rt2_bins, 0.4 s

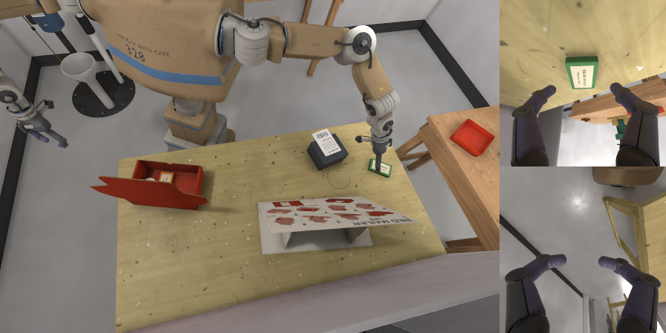R 389 -322 133, 17 0 -98, -1 100 0, 45, tips 0 -31 130, 0 30 130. L -12 854 63, 4 50 -86, -100 8 -1, 86, tips 0 52 146, 0 -51 147. Base. Camera 560 433 889, -40 -9 -91, -32 95 5

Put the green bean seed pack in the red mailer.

0 128 128 128 128 128 128 163 128 128 128 128 128 128 129 127 127 128 128 128 79 128 128 128 128 128 128 128 128 128
